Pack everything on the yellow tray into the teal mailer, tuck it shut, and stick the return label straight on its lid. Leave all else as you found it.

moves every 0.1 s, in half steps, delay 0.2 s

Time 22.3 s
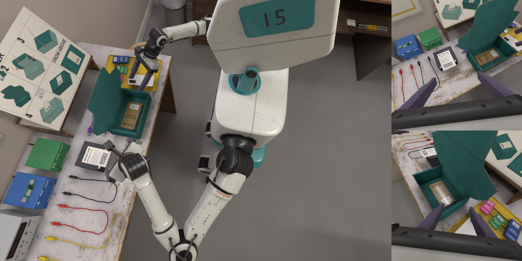C571 R430724393445576465446499584077e526696457 L428702294452583528550500587128e493681217

R505514534500536500500
R504514535499538502500
R504516535499538502500
R503516534499538502500
R504516532499538502500
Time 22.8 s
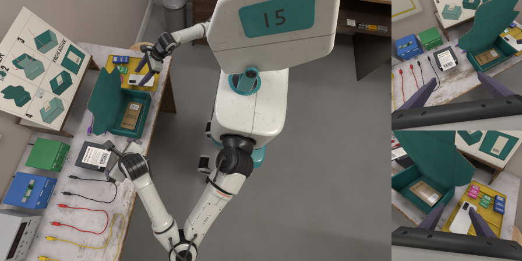C571 R431728403435575486478499598077e531699457 L428702294452583528550500587128e493681217

R505520531500538500500
R505518528500534500500
R503512518500522500500
hold
hold
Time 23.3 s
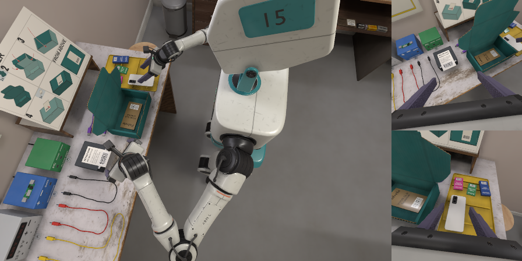C571 R432732411434575506509500600077e531704454 L428702294452583528550500587128e493681217

R489522501
R479542503
R480546502
R486540501
R492534501
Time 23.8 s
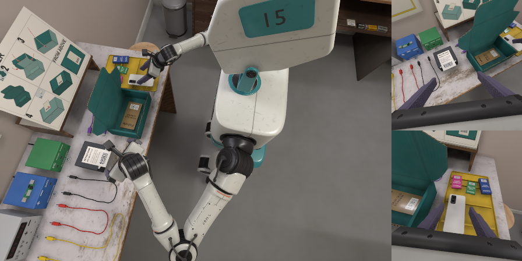C571 R429739411434575506510500600077e531706452 L428702294452583528550500587128e493681217

R494530500
R497520500
hold
hold
R500498500502500501460
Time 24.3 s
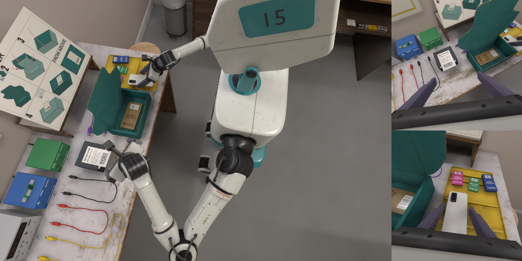C571 R427746411434575506510500600077e532708451 L428702294452583528550500587128e493681217

R500500500502500501460
R500500500500500500460
hold
R500500500500500500490
R500500500500500500490
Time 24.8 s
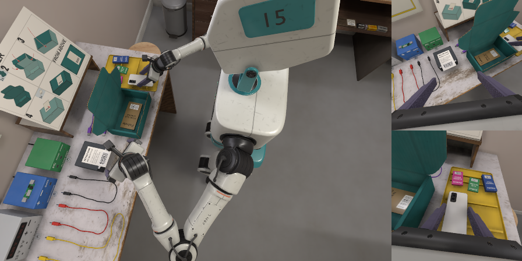C571 R427746411433574507510500600067e532708451 L428702294452583528550500587128e493681217

R500500500500500500490
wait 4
R503462500
R507426498
R509416492500494500500
R510432488500488500500
R506454487500478500500
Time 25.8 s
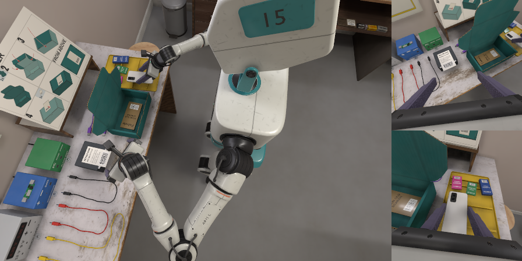C571 R429734410434574506508500600067e529704452 L428702294452583528550500587128e493681217

R503474484500468500500
R503482484499464502500
R504486483499464502500
R506488481500466500500
R504490480500466500500
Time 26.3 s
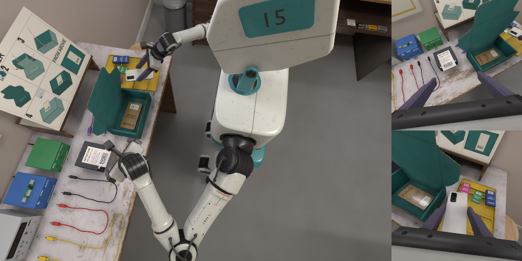C571 R430726406435574486480500598067e532698458 L428702294452583528550500587128e493681217

R502490476500464500500
R502492473500464500500
R500492469500466500500
R497492463499466502500
R494494455500464500500
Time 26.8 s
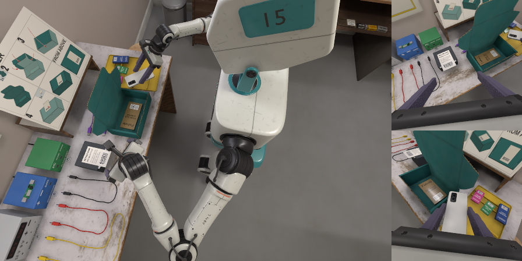C571 R431724399443575466448500586067e531694460 L428702294452583528550500587128e493681217

R490496450500464500500
R488498440500464500500
R485498435499466502500
R482498432500466500500
R480500428500466500500
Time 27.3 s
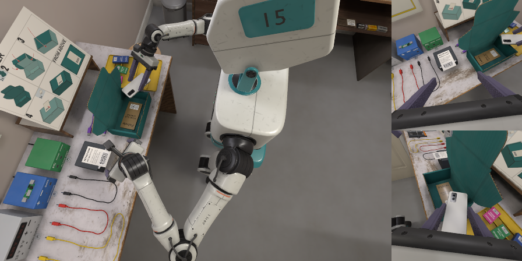C571 R428723384458574448422500563067e520695454 L428702294452583528550500587128e493681217

R479500427502466501500
R480500428500464503500
R480502431499464502500
R482508435500468500500
R486532451502478501500
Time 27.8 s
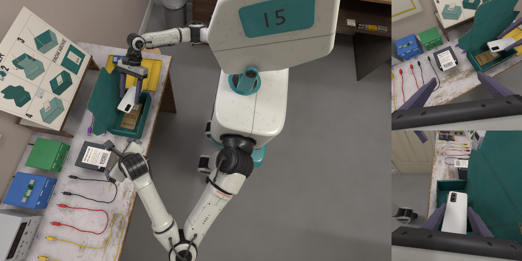C571 R423723364478574437406500533067e503693439 L428702294452583528550500587128e493681217

R489558470502486501500
R492576488
R497580497
R499564502
R500542503
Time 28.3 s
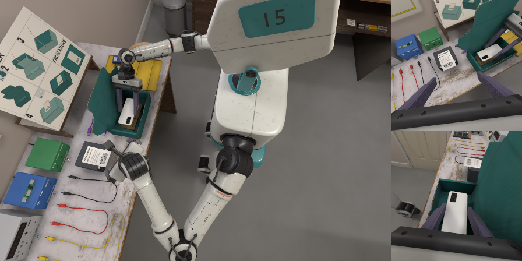C571 R420739356486575435402500521067e499696429 L428702294452583528550500587128e493681217

R502520501500500500500
hold
hold
R500498500500500500511
hold
hold
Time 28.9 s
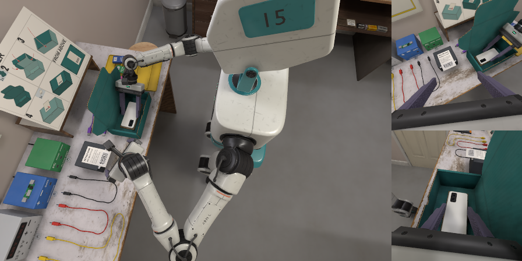C571 R420745357486575435402500521067e499698428 L428702294452583528550500587128e493681217

hold
hold
hold
R502494501
R503456505
R508416512500500500477
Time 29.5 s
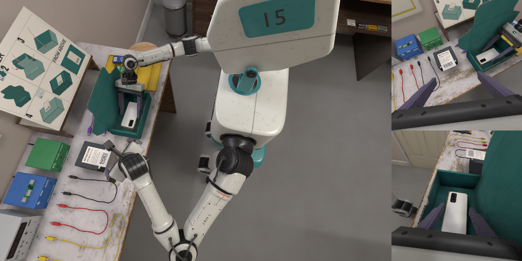C571 R420744357486575435402500521078e499698428 L428702294452583528550500587128e493681217

R513408524500504500500
R515422534500510500500e513484537
R514450546498520499500
R513478556498530499500
R515492563498536499500
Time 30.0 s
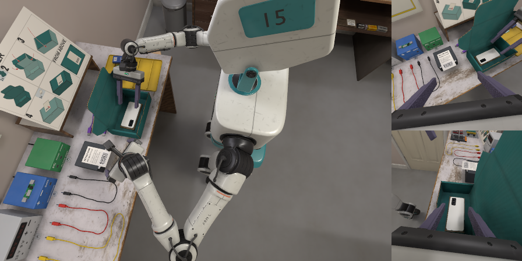C571 R423724364480575436404500530055e503693438 L428702294452583528550500587128e493681217

R517496567500538500500
R517498567500538500500
R517498567500536500500
R513498569500536500500
R508500570498536499500
